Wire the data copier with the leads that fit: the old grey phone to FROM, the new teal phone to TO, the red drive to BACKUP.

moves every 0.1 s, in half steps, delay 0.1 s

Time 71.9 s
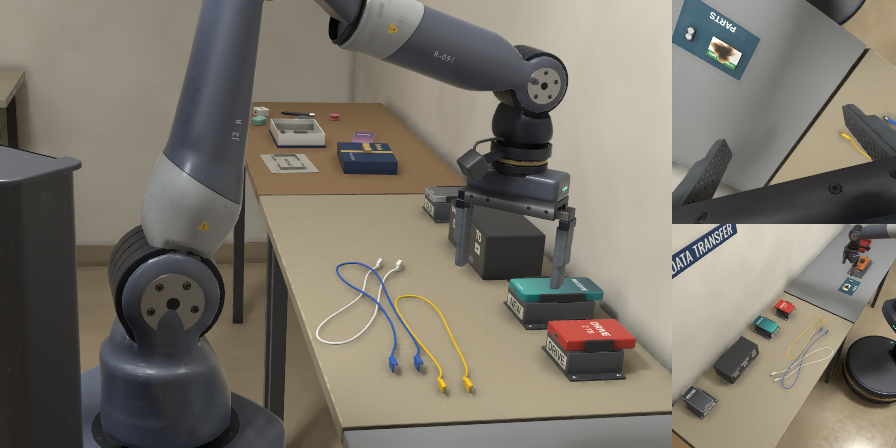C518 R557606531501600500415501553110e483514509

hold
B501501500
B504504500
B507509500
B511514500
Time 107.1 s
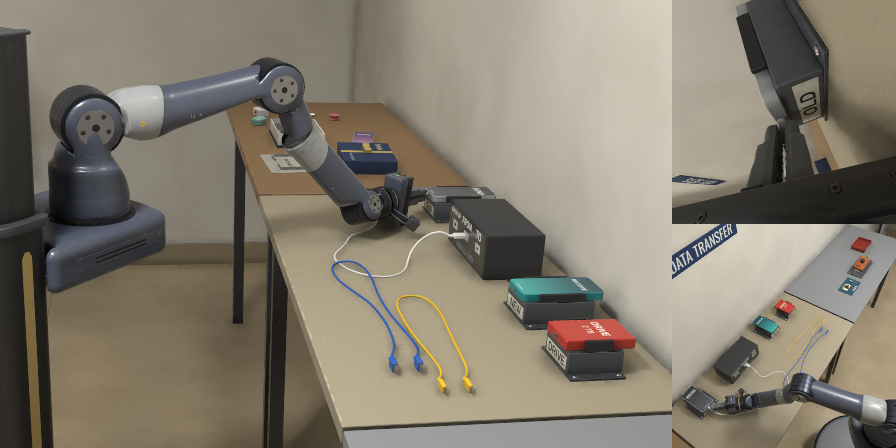C518 R560661801563508577490599498007e476591732

hold
hold
R507498498
R496498496
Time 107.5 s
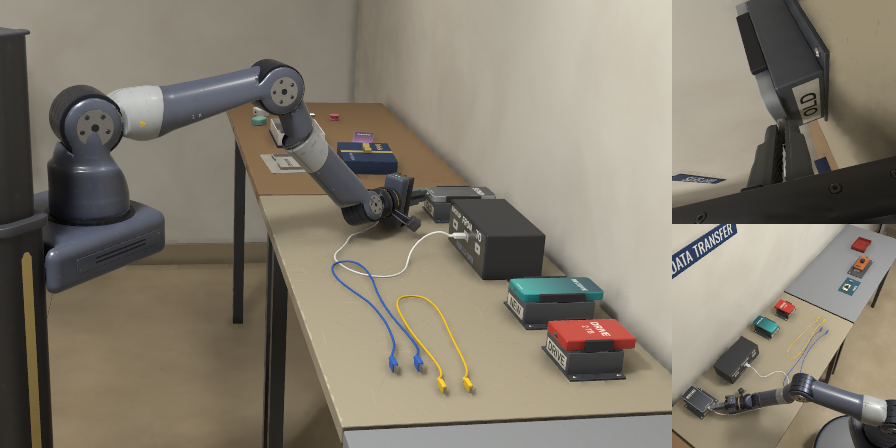C518 R560661801563508577490599498007e476590732

R493498496
R494498495
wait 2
R497498494500500500514
hold
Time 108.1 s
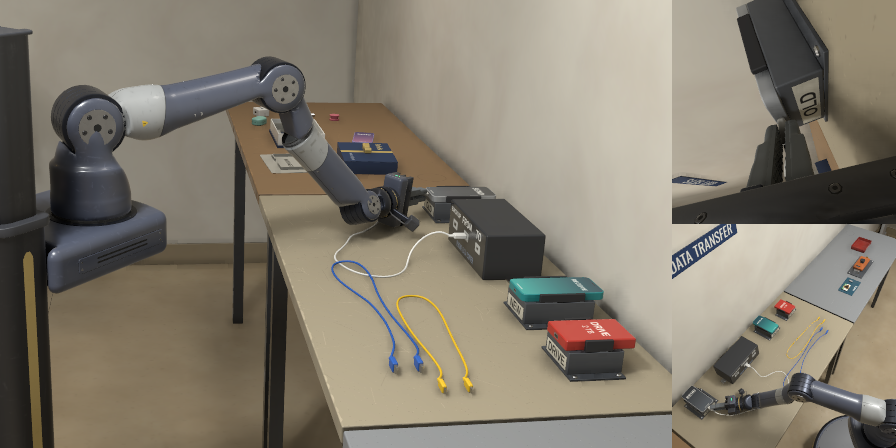C518 R559661801564508577490599499007e476590733

hold
hold
hold
hold
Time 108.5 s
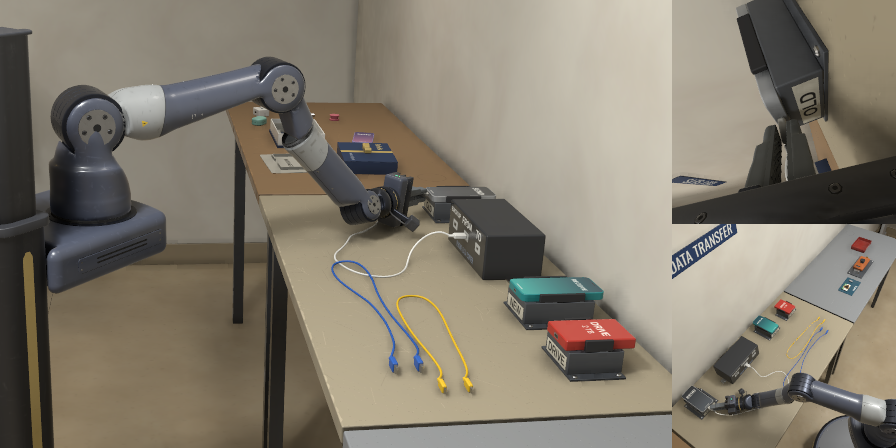C518 R559661800564508577490599498021e476589732

hold
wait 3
R497498500
hold
hold
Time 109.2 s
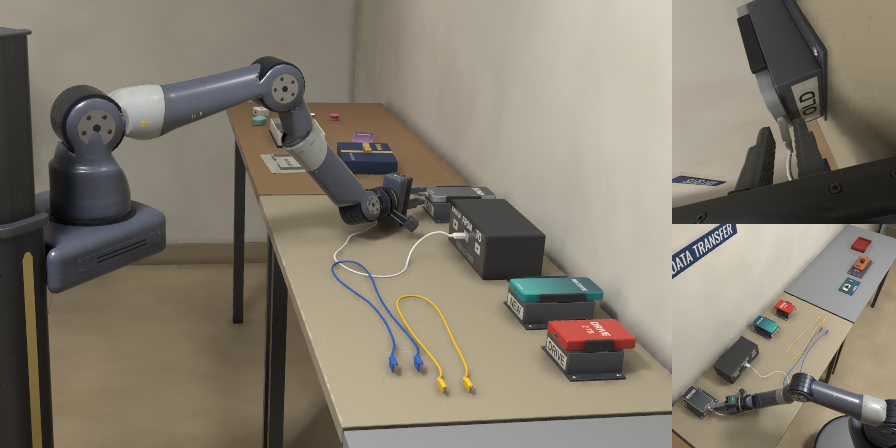C518 R559661801564508577490599498021e475589732

hold
R487494479500500500504
R475484463500500500508
R471448464
R469420474497498497500
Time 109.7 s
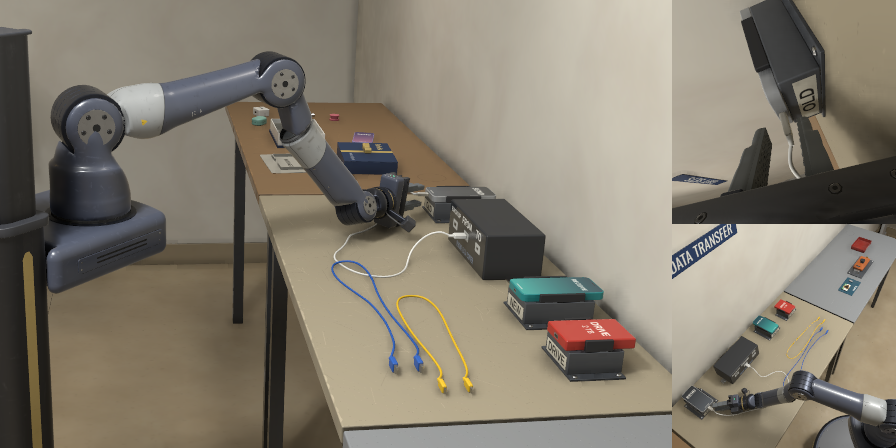C518 R556659796564508576489599498029e475581730

R475426463481492485500
R481454441465484470503
R488480420449474455500
R493498408437466444500
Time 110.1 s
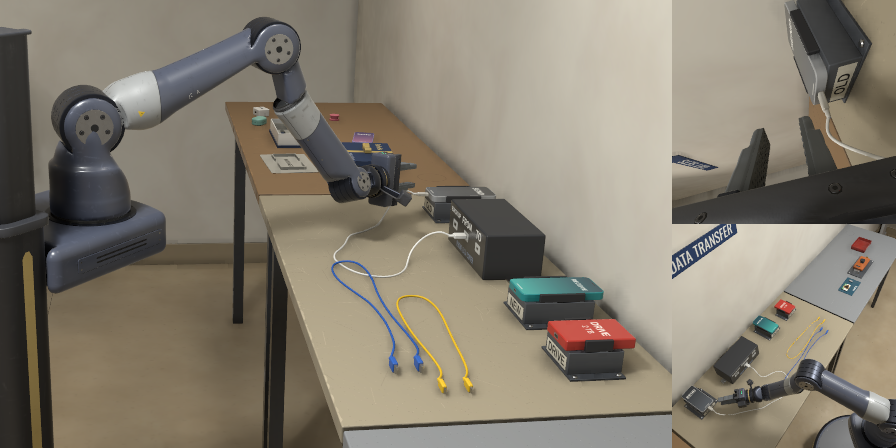C518 R551646786559513580506598480032e474566720

R496506403434462438500
R494508401437458438500
R493508405440456441500
R494510404440454438503
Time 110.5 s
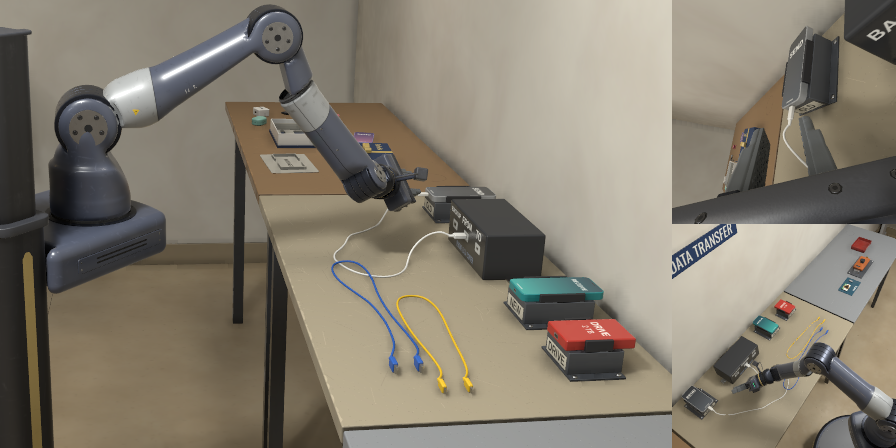C518 R550648762543532585562558447032e476561704

R494510407442454440500
R494510407442452442500
R494508410442448445500
R496510408443444447500
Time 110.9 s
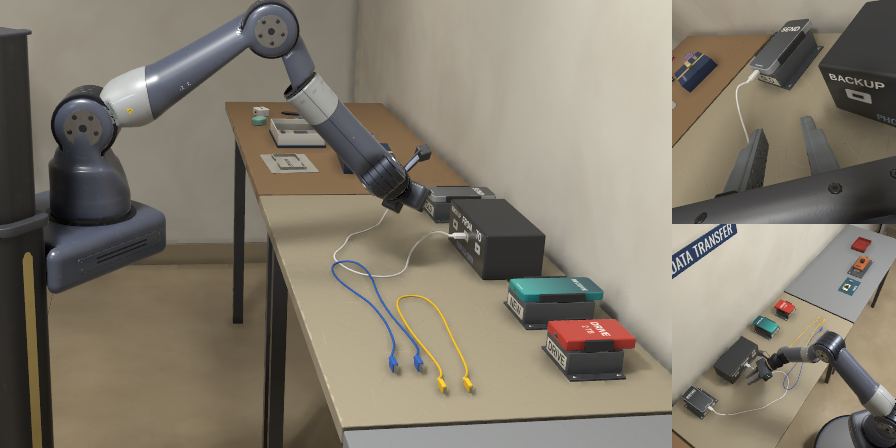C518 R549650744532550581591508458035e474556694

R496512405442442448500
R494510404441440452500
R493510405442438456503
R496510405444436461500
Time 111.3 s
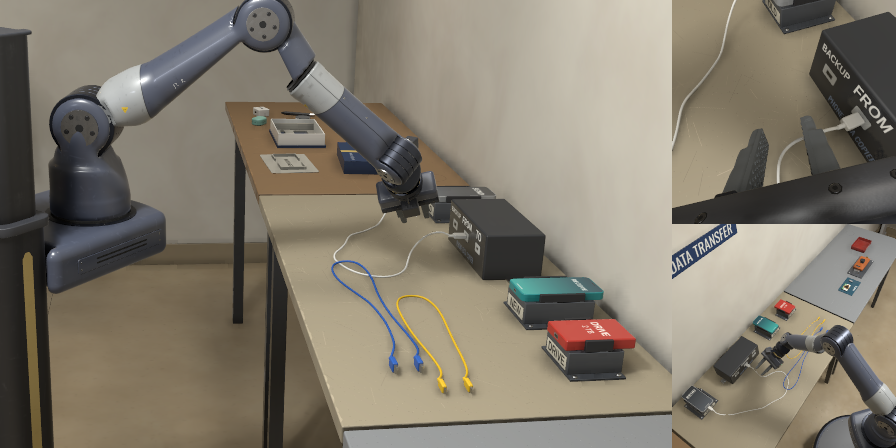C518 R548652723523572566593464508035e472553687

R496510403441432464500
R497508404441430469500
R498508402440430476500
R497508398439426481500
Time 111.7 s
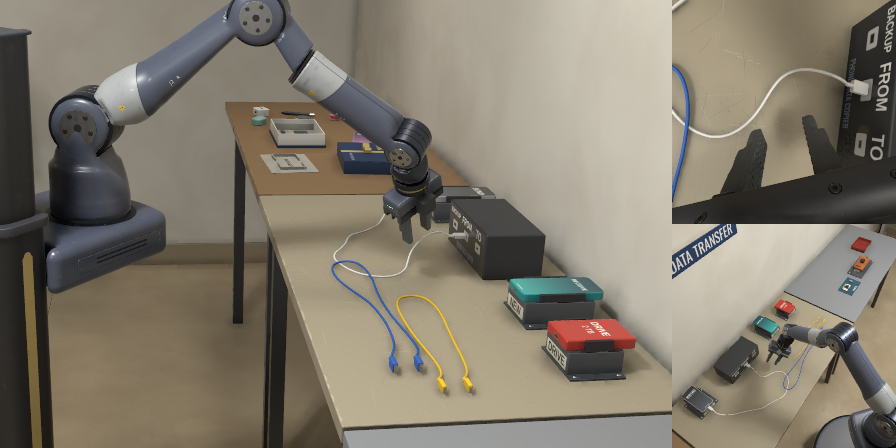C518 R548654702516591539562460567038e471551685

R497506398440424488500
R497504398440424493503
R497504401442424500500
R497504401442424506500
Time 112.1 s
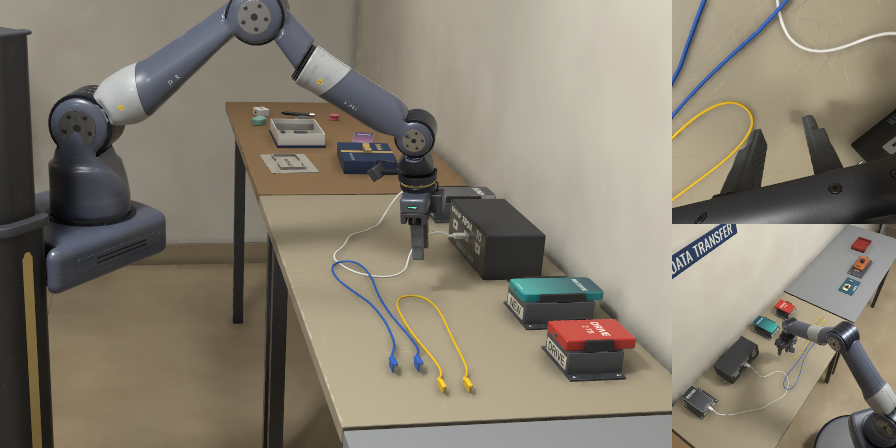C518 R548655679512599503510495599038e471551684

R498502400441424513500
R498500400441424519504
R498500402443428526500
R498500400443428531500
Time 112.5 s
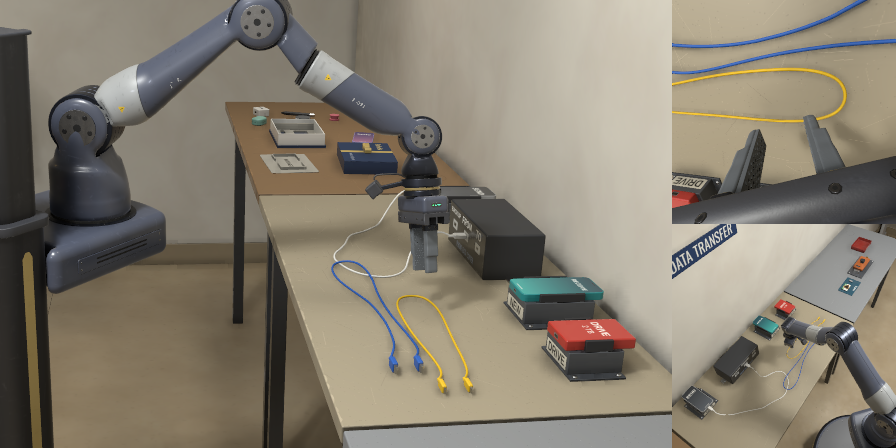C518 R548656657509594467454534582042e473554684

R498496400443430537500
R497496401443434543500
R498496402445436547500
R500496404446438551503
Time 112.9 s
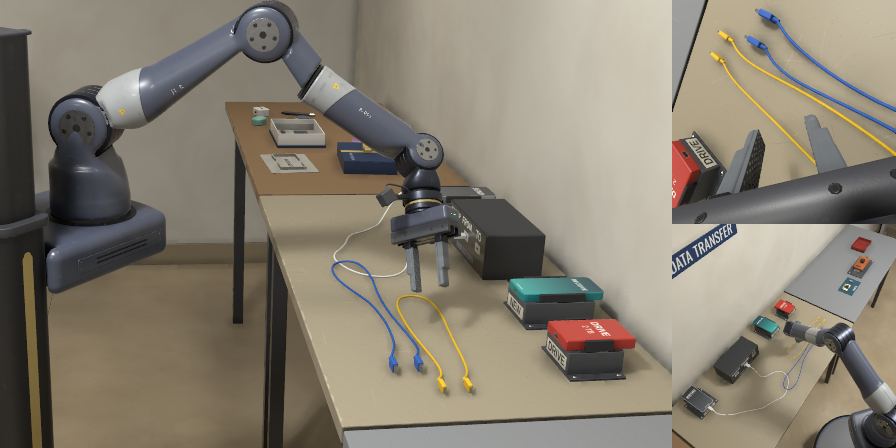C518 R548655635510575435413538531042e476560681

R500496404445442555500
R502496411448448555500
R501498449468470533500
R498500484488490510500
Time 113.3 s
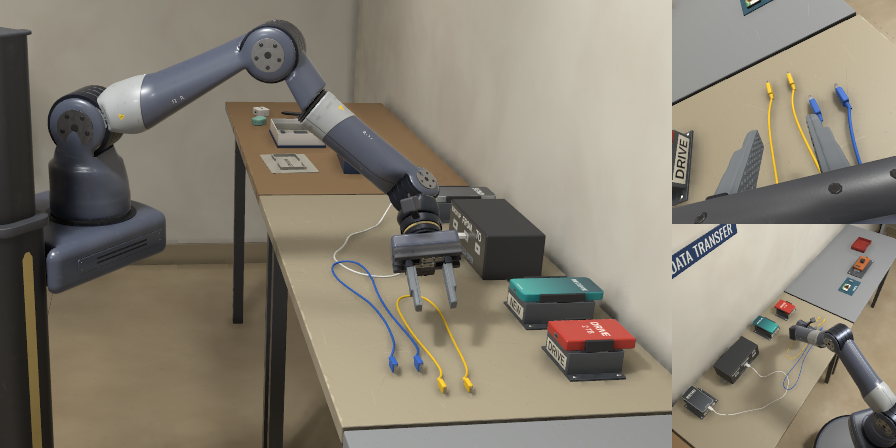C518 R548654615515552416401502484045e478567676

hold
R497500503500500500500
hold
hold
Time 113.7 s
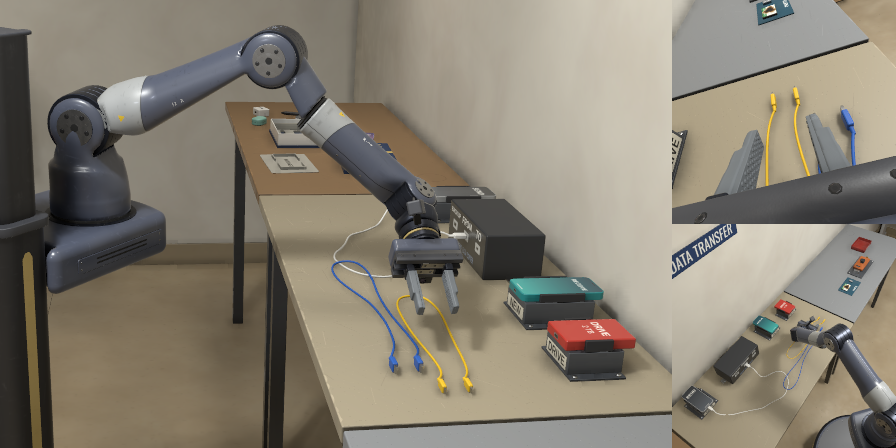C518 R548654615515550415402500482045e478567676

B499499500
B494492500
B486480500
B478467499
B473461499
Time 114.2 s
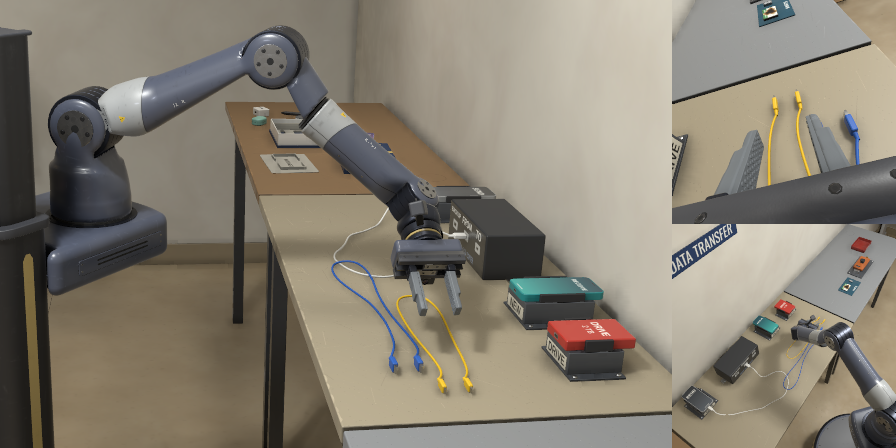C518 R552654606515550415402500482045e482567667

B473461500
B478468500
B487480499
hold
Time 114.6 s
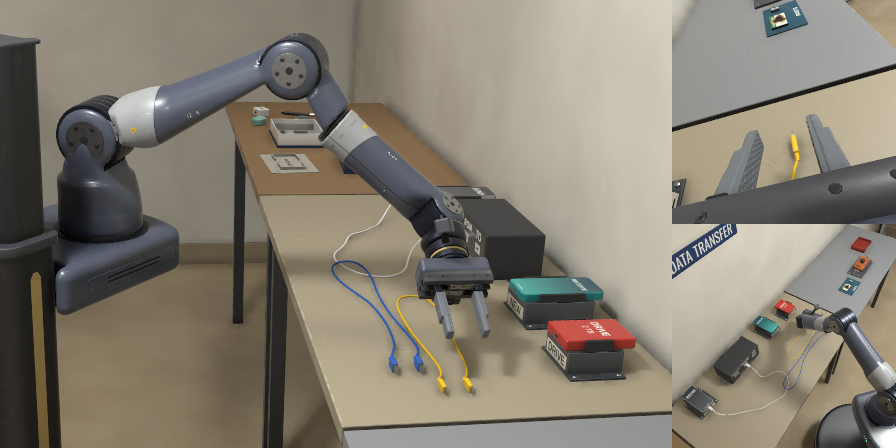C518 R559654590515550415402500482045e489567652

hold
hold
hold
hold
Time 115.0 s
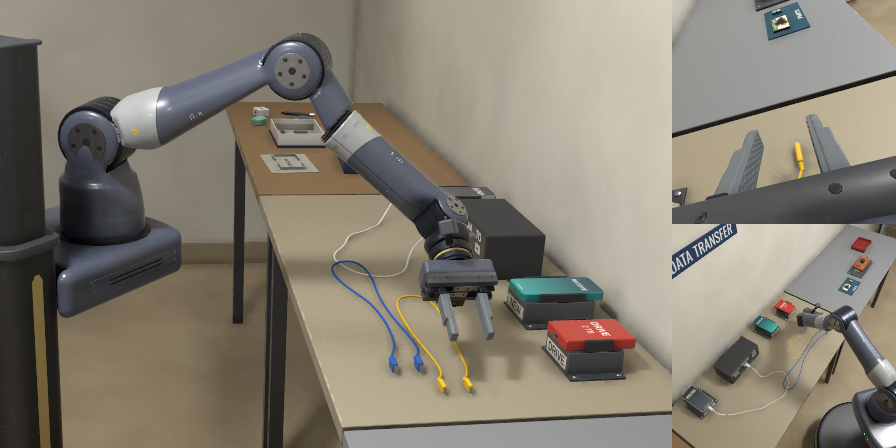C518 R559654590515550415402500482045e489567652

hold
hold
R496524502500502500491
R496548502500502500483
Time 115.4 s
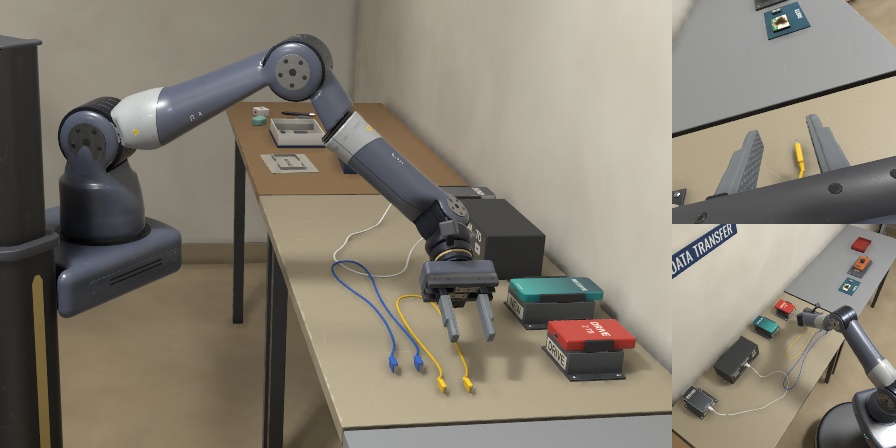C518 R559656590515550415401500483044e490569652

R496560502500502500500
R494554500500502500490
R496546496
R500534492
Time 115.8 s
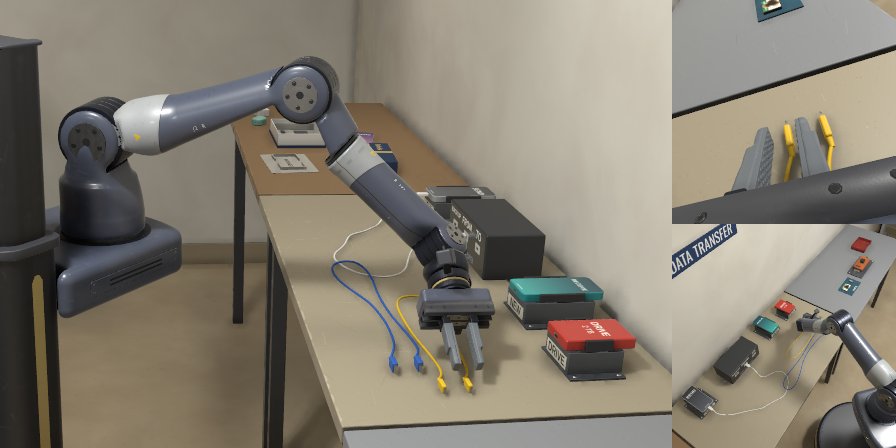C518 R558668590513550415401500485025e493578651

R500522494
R499514499
R499506499
R499502499500500500497
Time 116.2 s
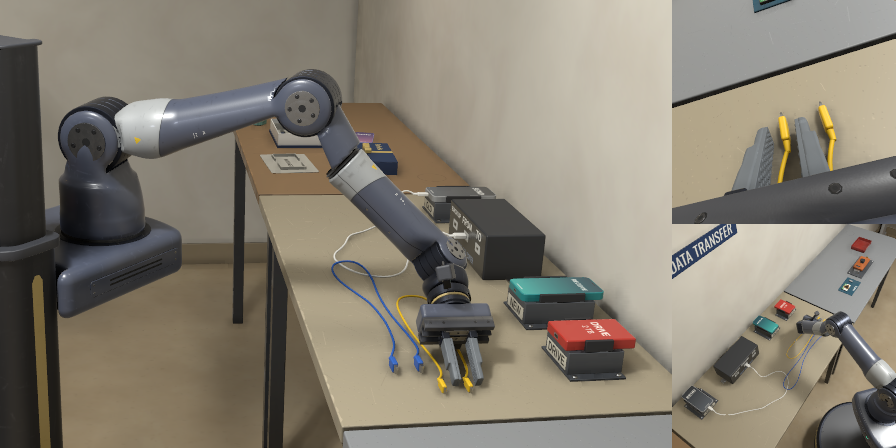C518 R558672589513550414401500484024e493581650

hold
R497502500500500500478
hold
hold
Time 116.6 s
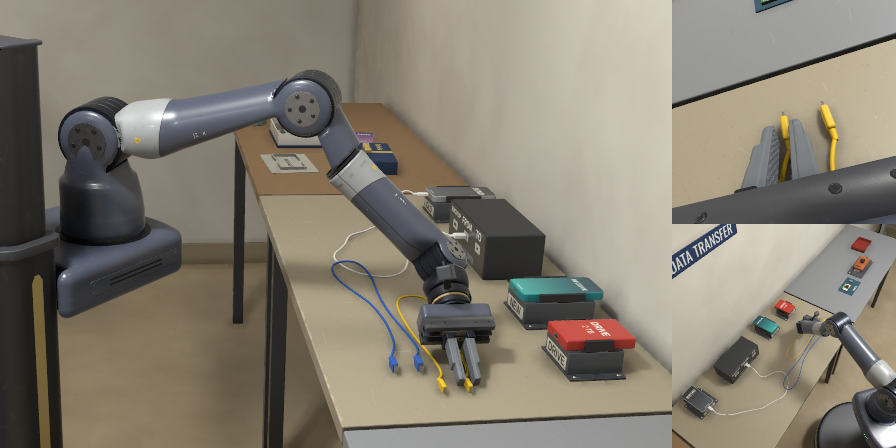C518 R559672589514550414401500484008e493581651

hold
hold
hold
R496460513
R500424533497496503500
